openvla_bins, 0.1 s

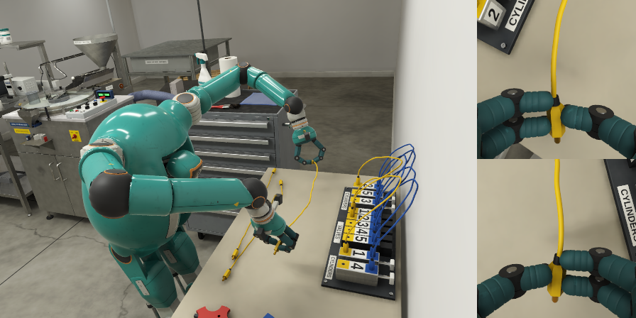R 112 233 1000, 35 66 67, 85 9 -52, 6, tips 0 -12 128, 12 11 130, -12 11 130. L 288 18 1421, 34 94 9, -94 33 9, 6, tips 0 12 128, 12 -11 130, -12 -11 130. Base. Camera 737, -10 -90 -43

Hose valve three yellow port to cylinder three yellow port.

134 122 124 141 138 117 0 128 128 128 128 128 128 128 128 128 133 123 124 110 122 118 0 128 128 128 128 128 128 128 128 128 128 128 128
